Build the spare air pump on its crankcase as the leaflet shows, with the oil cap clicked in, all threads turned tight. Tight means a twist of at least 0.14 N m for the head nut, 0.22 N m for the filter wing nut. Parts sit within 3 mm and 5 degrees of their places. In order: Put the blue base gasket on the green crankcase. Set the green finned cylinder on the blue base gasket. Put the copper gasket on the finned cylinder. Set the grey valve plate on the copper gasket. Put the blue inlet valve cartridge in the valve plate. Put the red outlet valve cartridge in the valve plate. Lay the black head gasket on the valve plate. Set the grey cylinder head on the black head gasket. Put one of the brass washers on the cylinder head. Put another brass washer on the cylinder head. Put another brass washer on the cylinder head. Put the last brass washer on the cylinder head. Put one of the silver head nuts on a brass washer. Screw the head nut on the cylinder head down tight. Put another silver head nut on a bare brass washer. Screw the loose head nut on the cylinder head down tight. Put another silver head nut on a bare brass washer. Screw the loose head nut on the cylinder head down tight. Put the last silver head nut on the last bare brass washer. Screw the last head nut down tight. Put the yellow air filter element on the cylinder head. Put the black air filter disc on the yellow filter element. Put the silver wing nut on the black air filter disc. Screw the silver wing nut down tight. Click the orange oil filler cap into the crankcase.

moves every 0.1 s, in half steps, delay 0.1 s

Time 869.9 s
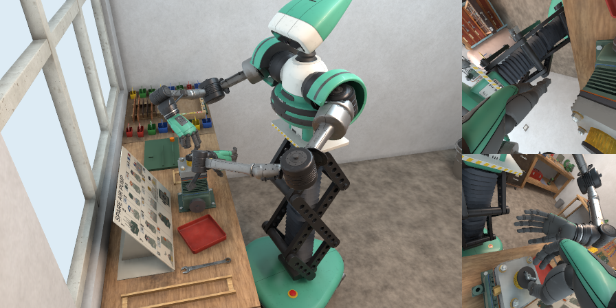C534 R455699554500600501581500441030t515524624i524569625m506569625r490540566l479539560e474677632 L480706551480521596414449494010t569412587i529391620m505384627r482390621l459407604e543665470

R500532503500494500500
R501518502
R500506500
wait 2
Rt500503500i500497500m500497500
Rt500505500i500495500m500495500
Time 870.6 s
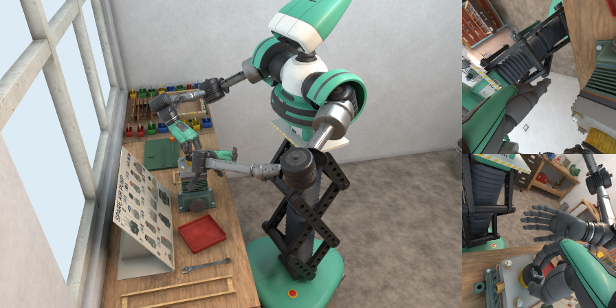C534 R455705555500600501583500445030t515524624i524569625m506569625r490540566l479539560e474677633 L480706551480521596414449494010t569412587i529391620m505384627r482390621l459407604e543665470

hold
Rt500504500i500495500m500495500
Rt500504500i500495500m500495500
Ri500495500m500495500
Rt500504500i500495500m500495500
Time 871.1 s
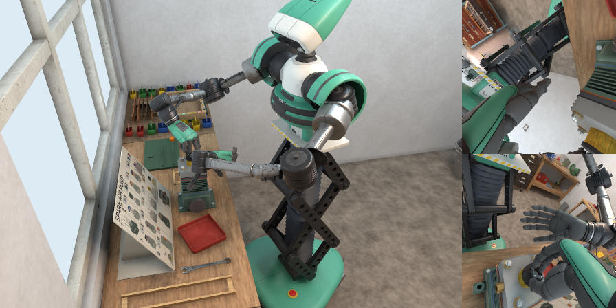C534 R455705555500600501583500445014t515531624i524561625m506561625r490540566l479539560e474677633 L480706551480521596414449494010t569412587i529391620m505384627r482390621l459407604e543665470

Rt500504500i500495500m500495500
Rt500504500i500494500m500495500
Rt500504500i499494500m500495500
Rt499504500i499499499m500495500
Rt499504500i499500499m500495500
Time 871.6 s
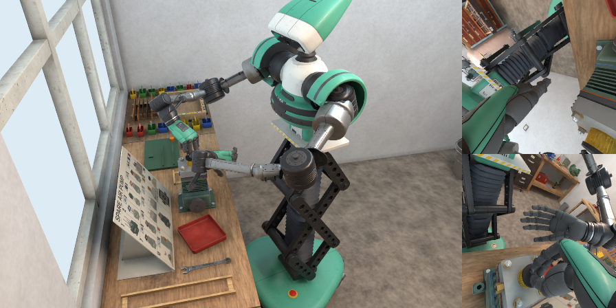C534 R455705554500600501583500445003t515536624i524556626m506554626r490540566l479539560e474677633 L480706551480521596414449493010t569412587i529391620m505384627r482390621l459407604e543665470

Rt500508498i499492498m500496498
Rt502516493i498487496m499492495r500500498l500500498
R500500503500502500500t501511495i498490497m499494496r500500497
R500500503500516500500t501510496i497490496m499493496l501500497
R498500504500530500500t502511496i497490497r500500497l501501498
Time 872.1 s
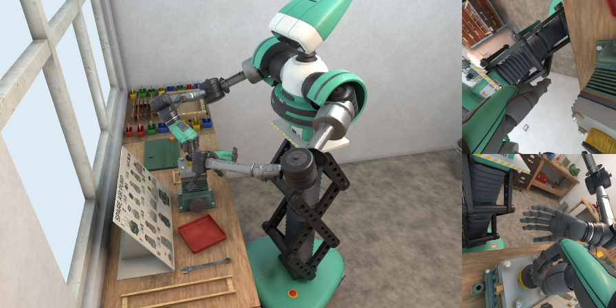C534 R455705554500600501581500441000t515542623i524553626m506552625r490540564l478539557e474678634 L480706551480521596414449493010t569412587i529391620m505384627r482390621l459407604e543665470

R498500504500536500500t502513496m500493497r500501498
R498500504500538500500t503513495i498490496m500492496r500501498l500501499
R498500504500538500500t504514494i498490496m500490495
R498500504500538500500t504516493m499489494l500500499
R498500504500538500500
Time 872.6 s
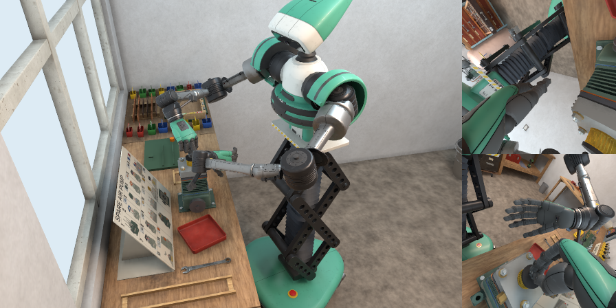C534 R455705554500600501557501418000t513542623i524550625m507554626r490541561l479540556e476681641 L480706551480521596414449493010t569412587i529391620m505384627r482390621l459407604e543665470

R499500506500540500500t506518492m498487493r500500499
R499500506500540500500t507519492m498485492
R498500504500540500500
R501500504500538500500t508520491i497492497m496483491l500500499
R501500504500538500500t509522490m495481490r500501499
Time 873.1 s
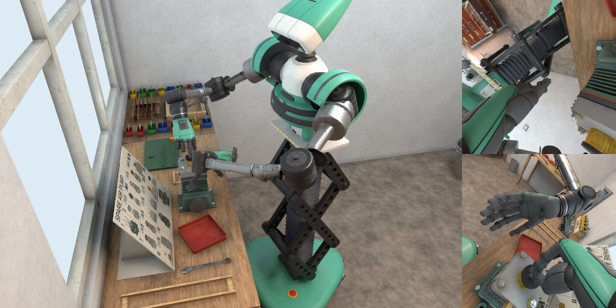C534 R455705554500600501525501403000t511543623i523547624m509556626r490541561l478540555e479682648 L480706551480521596414449493010t569412587i529391620m505384627r482390621l459407604e543665470

R499500506500540500500t510523489m496480489
R496500505500538500500t513524488m498479488
R496500505499524498500t513525487m498478487r500500499
Rt514526486i499495497
R497500507500504500500t514528485m497477486l501501499
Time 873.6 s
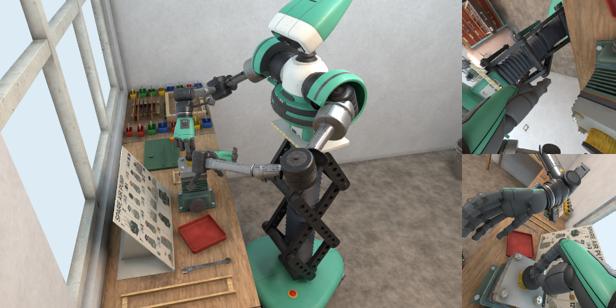C534 R456705554500600500502500400000t509543622i522546624m507556627r490542559l478540554e481683652 L480706551480521596414449493010t569412587i529391620m505384627r482390621l459407604e543665470

hold
R496500505500500500500t512522490m497481490
R496500505500488500500t504508497i499498499m498493497
R497500507502472499500t499499500i500501500m499500500l500499501
R499500506502456499500t499498500i500501500m498502500
